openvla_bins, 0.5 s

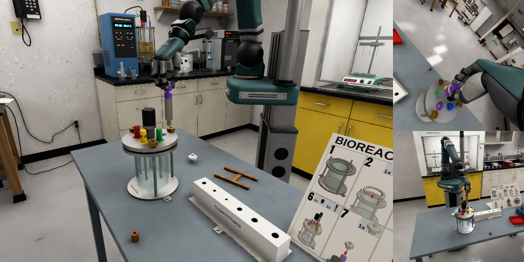R -85 -140 705, -1 94 34, -67 25 -70, 15, tips 15 31 124, 24 60 126, 6 62 125. Base. Camera 478, 1 -94 -35

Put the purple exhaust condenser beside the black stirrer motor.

108 143 155 128 141 133 2 128 128 128 128 128 128 128 128 128 128 128 128
